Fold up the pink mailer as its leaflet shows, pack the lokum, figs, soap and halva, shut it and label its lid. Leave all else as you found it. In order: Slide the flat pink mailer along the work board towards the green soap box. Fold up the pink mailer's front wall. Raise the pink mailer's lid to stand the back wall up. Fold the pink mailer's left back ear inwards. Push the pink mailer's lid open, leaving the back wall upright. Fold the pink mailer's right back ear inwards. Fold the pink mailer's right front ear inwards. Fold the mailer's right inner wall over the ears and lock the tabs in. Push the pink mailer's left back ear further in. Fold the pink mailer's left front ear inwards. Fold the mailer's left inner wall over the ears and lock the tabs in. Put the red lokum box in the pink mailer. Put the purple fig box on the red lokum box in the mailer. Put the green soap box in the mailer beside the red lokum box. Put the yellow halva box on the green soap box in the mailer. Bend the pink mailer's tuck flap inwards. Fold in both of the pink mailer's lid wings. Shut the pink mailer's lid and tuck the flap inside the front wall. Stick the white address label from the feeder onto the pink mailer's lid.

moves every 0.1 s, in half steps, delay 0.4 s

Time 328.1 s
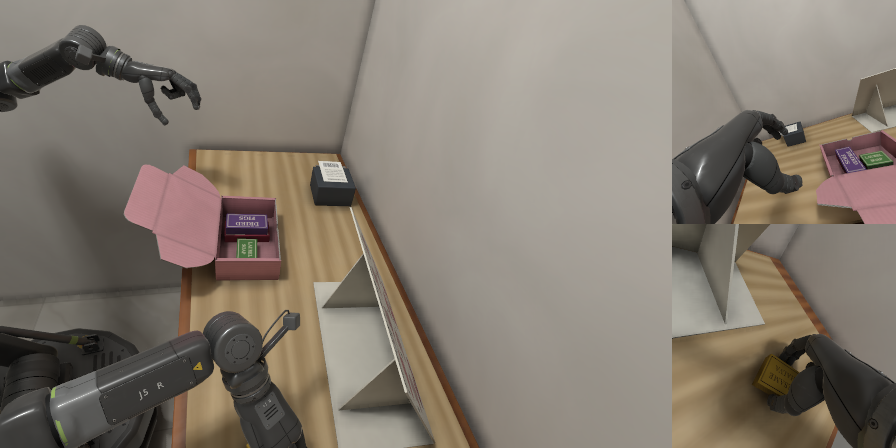C541 R508672303500600501573501431053t515513625i524582625m507581625r490540565l479539559e423620278 L426610456555581482419547464067t515494624i524413625m506412626r490460566l478461559e311621465

Rt500498500
Rt500503500i500497500m500497500
Rt500505500i500495500m500495500
Ri500495500
Rt500501500i500499500m500499500
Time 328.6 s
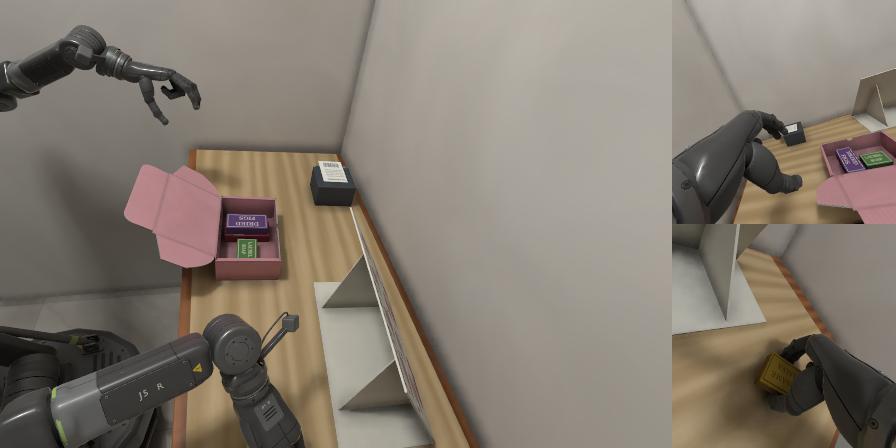C541 R508672303500600500573500431053t515512625i524581625m506581625r490540566l479539560e423620278 L426610456555581482419547464067t515494624i524413625m506412626r490460566l478461559e311621465

Rt500509499i499497500m500497499r500500499l500500499
Rt501517497i499493499m500493498r500500497l501500497
Rt502523495i499489498m499490497
Rr500500497
R500494500t501522495i499488498m499488497r500500497l501500497
R500476500t501522496
R500456500r500500497
